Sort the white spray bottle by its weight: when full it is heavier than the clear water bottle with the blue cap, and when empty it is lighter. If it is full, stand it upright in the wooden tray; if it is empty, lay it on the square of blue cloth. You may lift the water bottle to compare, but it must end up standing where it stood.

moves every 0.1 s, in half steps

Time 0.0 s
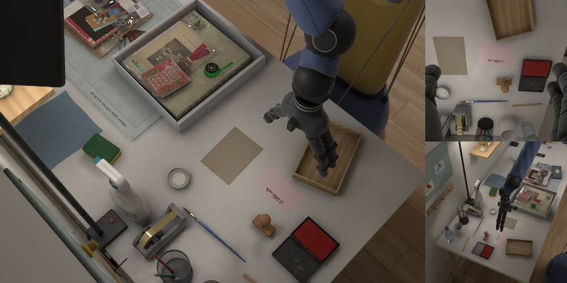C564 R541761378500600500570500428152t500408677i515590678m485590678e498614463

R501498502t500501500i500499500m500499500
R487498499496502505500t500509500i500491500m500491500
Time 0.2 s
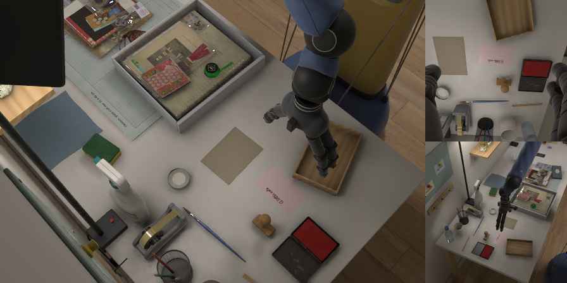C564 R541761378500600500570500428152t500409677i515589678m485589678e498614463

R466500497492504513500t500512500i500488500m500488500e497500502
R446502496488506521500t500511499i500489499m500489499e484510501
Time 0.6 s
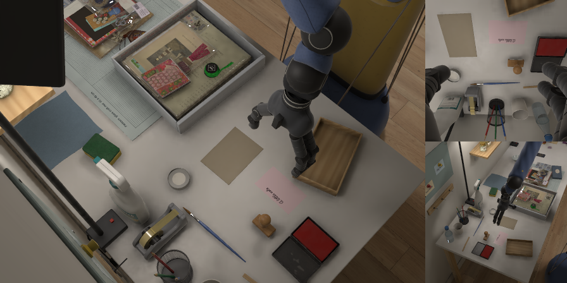C564 R527762376484598489566503424128t500423676i515574678m485574678e496614464

R419506495481510532500t500506500i500488500m500488500e487518495
R418506493481510532500t500506500i500488500m500488500e493518490
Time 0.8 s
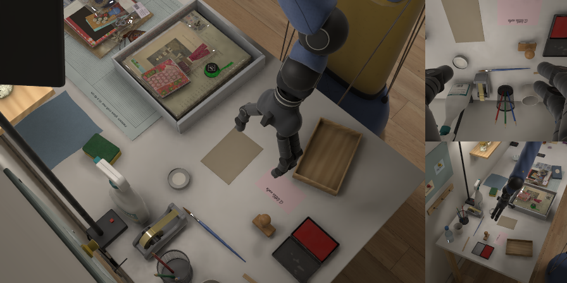C564 R517763375472595484562505422116t500427677i515566678m485566678e494616464

R418506491479510534500t500507500i500488500m500488500e487530487
R419506492479510534500t500508500i500488500m500488500e473550485
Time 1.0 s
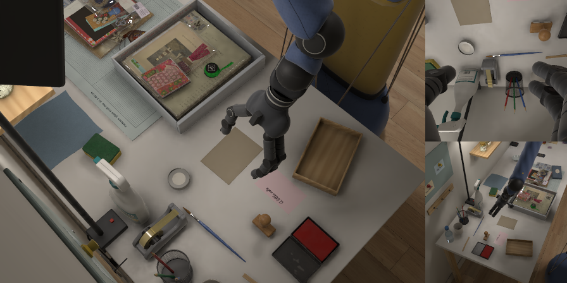C564 R508764374461589478559506419105t500431677i515559678m485559678e492618463

R419506492479510534500t500508500i500488500m500488500e479550483
R419508492479510534500t500509500i500489500m500489500e504532478
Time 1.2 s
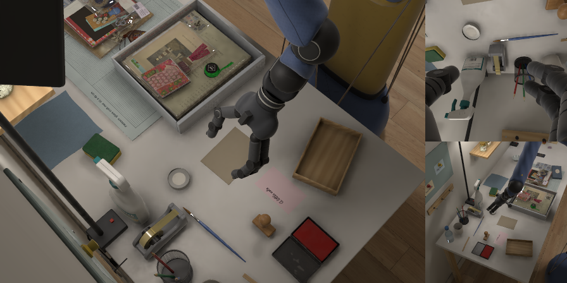C564 R498765373450583473555506416093t500436677i515552678m485552678e489623462

R421508491479510534500t500509500i500495500m500495500e524522471
R421506491479510534500t500510500i500496500m500496500e531524467
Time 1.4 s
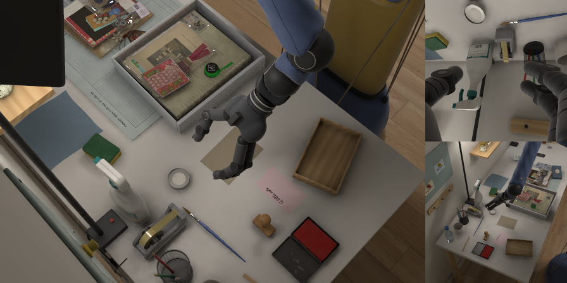C564 R489765372440574469551506414084t500442677i515548678m485548678e491625460

R419506492479512534500t500510500e531532464
R418508491479510534500t500498500i500499500m500499500e533540460
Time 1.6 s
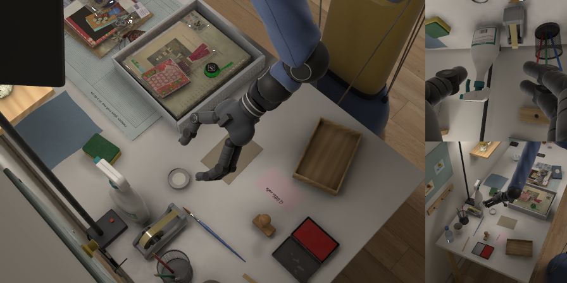C564 R480766371431564467547505412077t500448677i515547678m485547678e494628456

R418510491479510534500t500507499i500492499m500492499e534548457
R421508491480510531500t500504500i500499500m500499500e513566462
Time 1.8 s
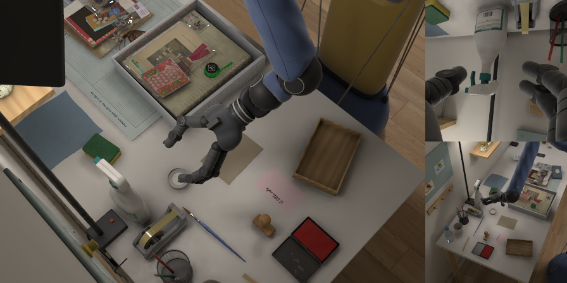C564 R470767370423553465543503410073t500449676i515544678m485544678e497632452

R427506492482510530500t500510499i500494499m500494499e491580470
R435506494484508526500t500502500i500503500m500503500e498572472
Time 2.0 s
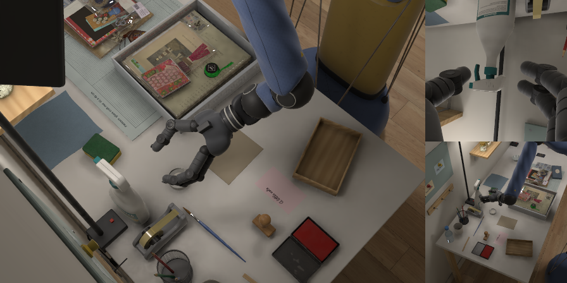C564 R462768369417544465539501408067t500453676i515543677m485543677e496640450

R448506495486506522500e511556473
R469502497491504516500i500504501m500504501
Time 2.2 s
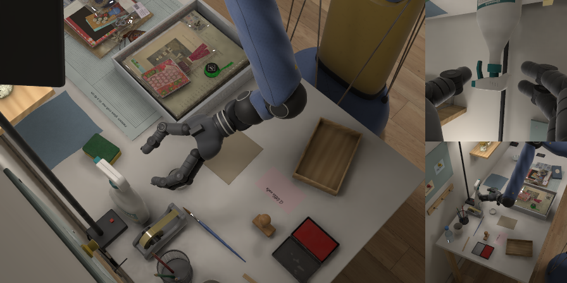C564 R456768368414536465538500407070t500453676i515545678m485545678e497645447

hold
hold
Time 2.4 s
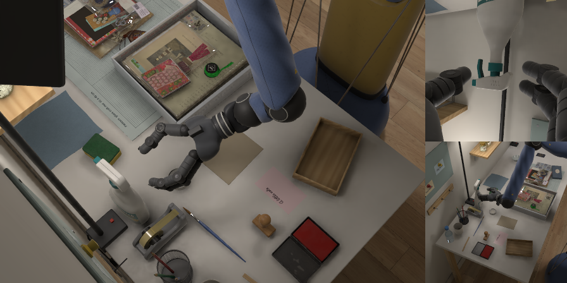C564 R456768368413535465537500407071t500453676i515547678m485547678e498647446

hold
hold
hold
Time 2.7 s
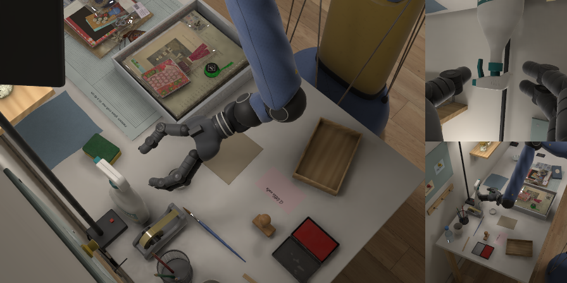C564 R456768368413534465537500407071t500453676i515547678m485547678e498647446

hold
R502496503
hold
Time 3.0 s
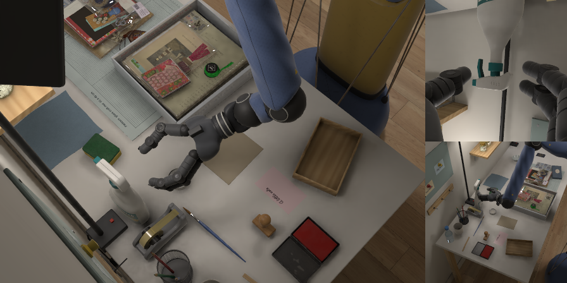C564 R456768368413534465537500407071t500453676i515547678m485547678e498647446

hold
hold
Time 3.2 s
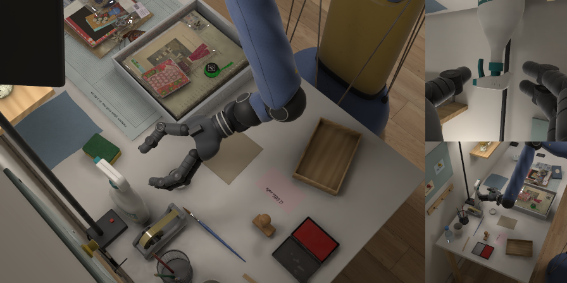C564 R456768368413534465537500407071t500453676i515547678m485547678e498647446

R484512491500502500500t500505500i500495500m500495500
R465526481500506500500
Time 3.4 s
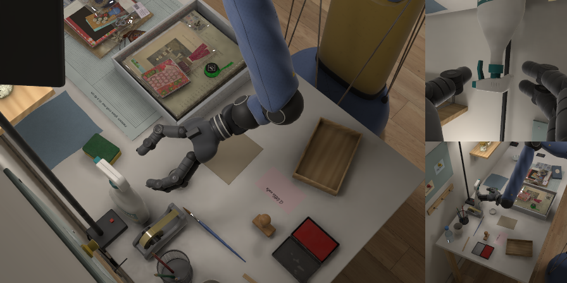C564 R453770367412534466536500407067t500455676i515545678m485545678e498648446

R453532477t500505500i500495500m500495500e456562503
R448532477500502500500t500505500i500495500m500495500e446564510
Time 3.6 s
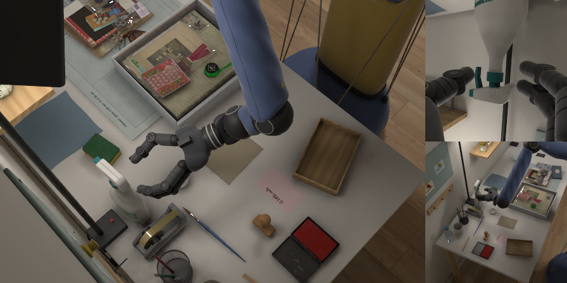C564 R448774364412534468534500406062t500457676i515542678m485542678e494654446

R449526482t500502500i500498500m500498500e458550509
R458516485498500501500t500513498i500490498m500490498e460540513
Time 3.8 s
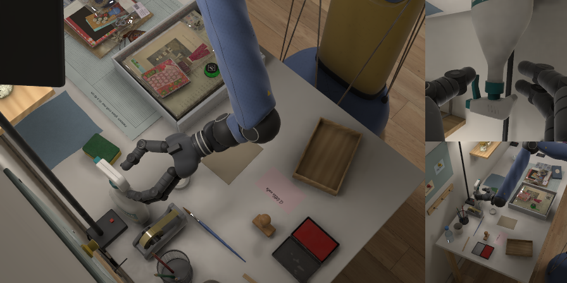C564 R442777362411534469533500406058t500460676i515540678m485540678e489659447

R469508490t500504499i500496499m500496499e454542517
R475506493t500513497i500489498m500489498
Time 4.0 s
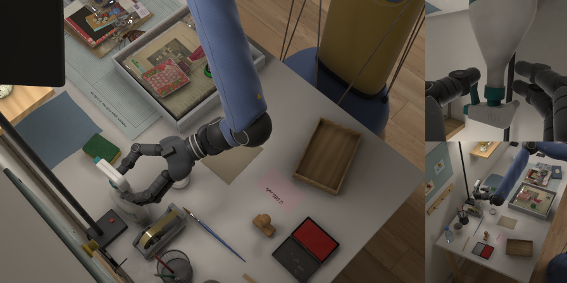C564 R439778361411534469533500406047t500466675i515535677m485535677e485663449

R486504497t500495501i500502501m500502501
hold
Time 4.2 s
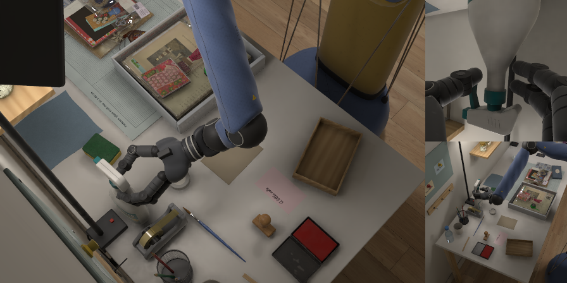C564 R437779360411534469533500406044t500467675i515533677m485533677e483665449

R503498501t500492502
hold
hold
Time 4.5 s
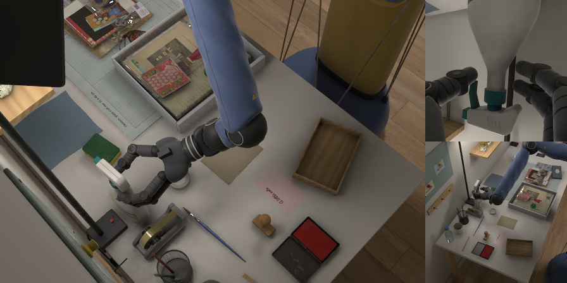C564 R437779360411534468534500406053t500461676i515537678m485537678e483665449

Ri500501500m500501500
R504496499
hold
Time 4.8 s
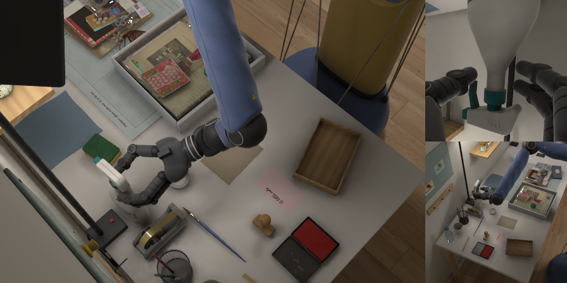C564 R437779360411534468534500406053t500461676i515537678m485537678e483665449

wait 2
Rt500505500i500495500m500495500
hold
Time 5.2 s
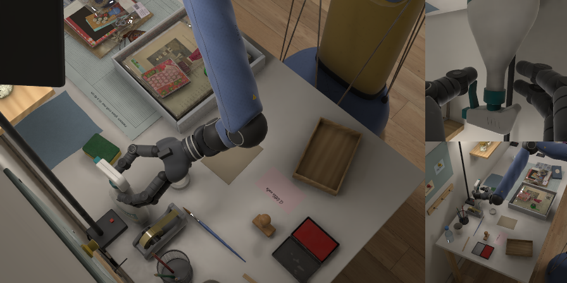C564 R437779360411534468534500406052t500462676i515537678m485537678e483665449

Rt500505500i500495500m500495500
Rt500505500i500495500m500495500
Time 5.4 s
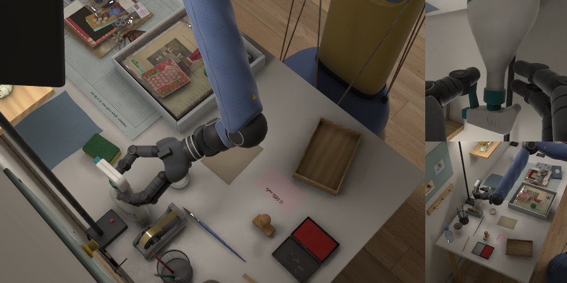C564 R437779360411534468534500406044t500466676i515533678m485533678e483665449

Rt500505500i500495500m500495500
Rt500505500i500495500m500495500
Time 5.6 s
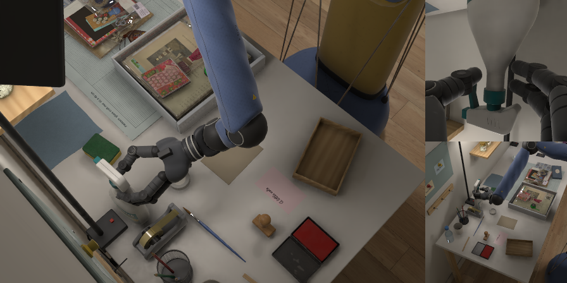C564 R437779360411534468534500406038t500469676i515530678m485530678e483665449

Rt500505500i500495500m500495500
Rt500505500i500495500m500495500
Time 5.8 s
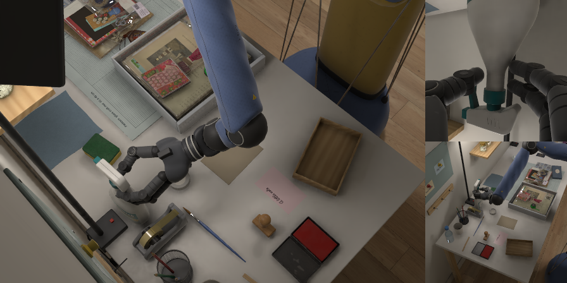C564 R437779360411534468534500406033t500472676i515527678m485527678e483665449

Rt500505500i500495500m500495500
Rt500505500i500499500m500495500
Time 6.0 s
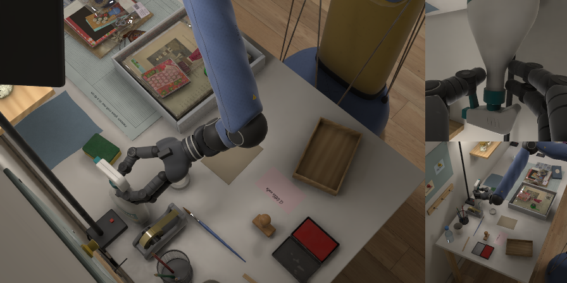C564 R437779360411534468534500406028t500474677i515526678m485524678e483665449

Rt500499500m500495500
R503498501t500505498i500495498m500496499
Rt500517493i500485495m500488495
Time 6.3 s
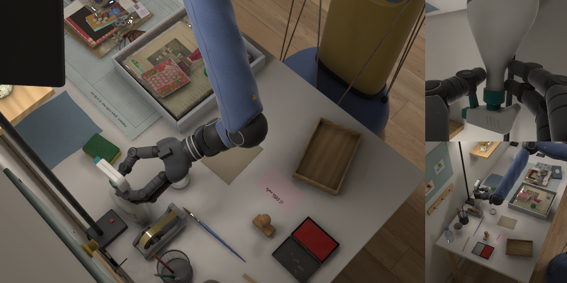C564 R437779360411534468534500406025t500476676i515524678m485522678e483665449

Rt500529488i500477492m500480492
R503494501t500531485i500476491m500477490
R503488501i500476491
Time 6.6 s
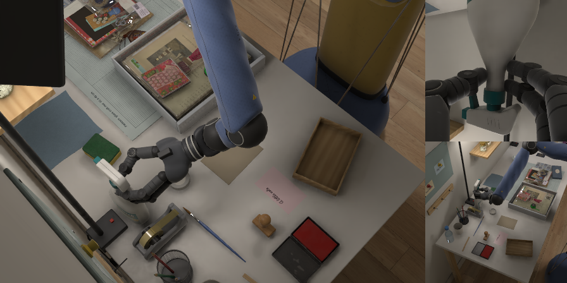C564 R437779360411534468534500406023t500477676i515524677m485521678e483665449

R503482501t500530486
R503472501
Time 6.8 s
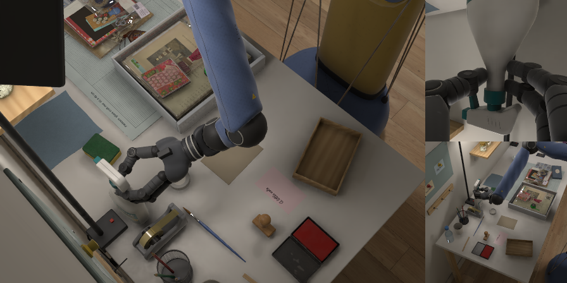C564 R437778360412534468534500406023t500477676i515523677m485522678e483664450

R504466502
R506460501
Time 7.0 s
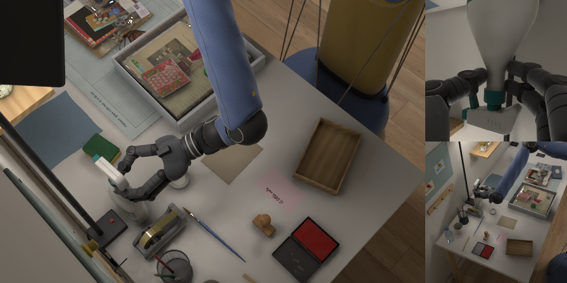C564 R437775360412534468534500406023t500477676i515523677m485522678e482661450

R506462501
R503468501
